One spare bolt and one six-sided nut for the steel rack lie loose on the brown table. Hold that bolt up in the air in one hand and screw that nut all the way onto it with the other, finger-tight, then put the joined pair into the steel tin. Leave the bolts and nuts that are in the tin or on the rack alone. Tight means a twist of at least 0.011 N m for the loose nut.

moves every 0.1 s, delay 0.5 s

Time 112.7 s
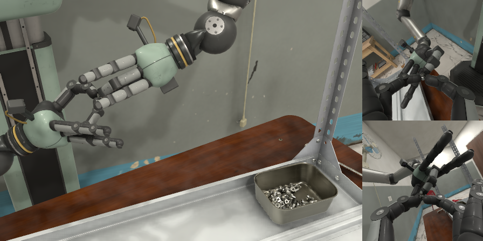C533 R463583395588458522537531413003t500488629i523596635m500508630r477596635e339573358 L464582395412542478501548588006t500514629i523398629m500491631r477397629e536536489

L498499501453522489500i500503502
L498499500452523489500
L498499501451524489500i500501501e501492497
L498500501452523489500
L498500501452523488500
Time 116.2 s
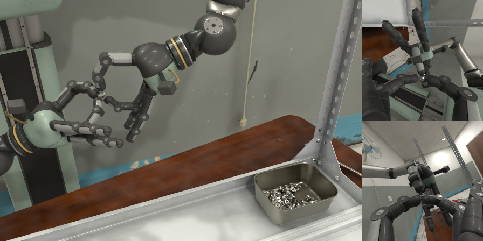C533 R463583395588458522537531413003t500488629i523596635m500508630r477596635e339572358 L463583395412542478459409491014t500517628i523401632m500484631r477402632e537524487

L499499501548477511500
L498499501549477511500
L498499500548477511500i500499499
L499499500548477511500
L499499500547477511500
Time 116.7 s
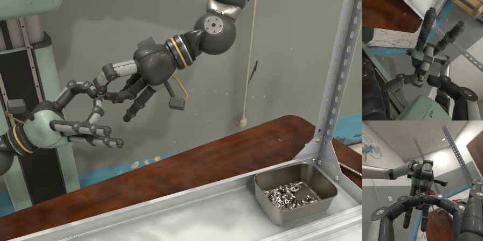C533 R463583395588458522537531413003t500488629i523596635m500508630r477596635e339573358 L463583396412542478491439421015t500517628i523399631m500484631r477397629e537526488

L499499500547477511500e500502499
L499500501548477511500
L499499500549477511500
L498499500548477511500
L499499500547477511500
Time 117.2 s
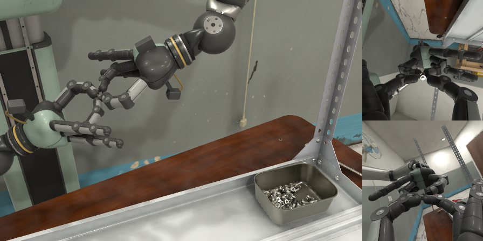C533 R463583395588458522537531413003t500488629i523596635m500508630r477596635e339572358 L463582396412542478536529411015t500517628i523398629m500484631r477397629e537530488

L499499501547477511500
L499499500549476512500
L499499500548477512500
L499500500548477511500e499503498
L499500500544479510500
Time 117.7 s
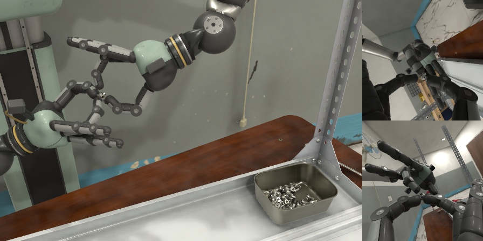C533 R463583395588458522537531413003t500488629i523596635m500508630r477596635e339573358 L463582395412543478546588490015t500517628i523398629m500484631r477397629e537533488

L499499500528487506500
L499499501510495502500
hold
hold
Lt500499501m500502500
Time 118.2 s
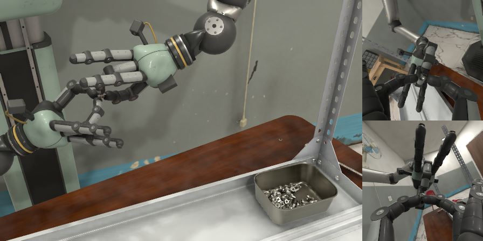C533 R463583395588458522537531413003t500488629i523596635m500508630r477596635e339573358 L463582395412542478506555583015t500517628i523398629m500484631r477397629e536536488

L499500500500500500500t500495501m500505500
Lt500495500m500505500
Lt500495500m500505500
L498499501t500501500m500505500
Lm500505500
Lt500499499i500501501m500502499r500501501
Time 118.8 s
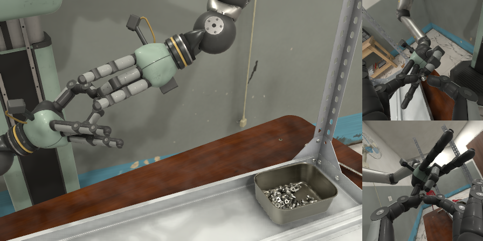C533 R463583395588458522537531413003t500488629i523596635m500508630r477596635e339573358 L463582395412543478501548588014t500517629i523398629m500485631r477397629e536536488

Li500504503r500502502
L499499501497502499500i500505504r500503502
L499499501480510495500i500505504r500503502
L498499500461519491500
L498499501452523489500t500498499i500503502m500502499r500504503
